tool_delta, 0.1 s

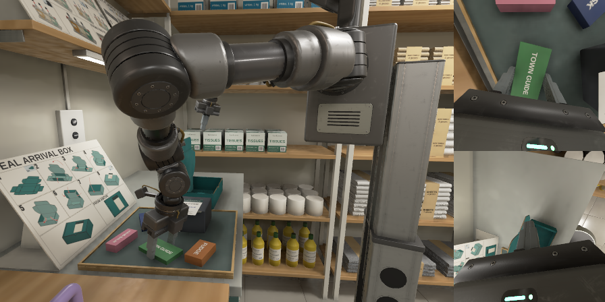R -115 98 1153, -26 95 20, 91 17 38, 0. L -171 368 575, -22 97 15, 56 0 83, 57. Base. Camera 396, 0 18 98, 100 -1 0

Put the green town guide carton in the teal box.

R500500500 L510501464500500500494 B500500500
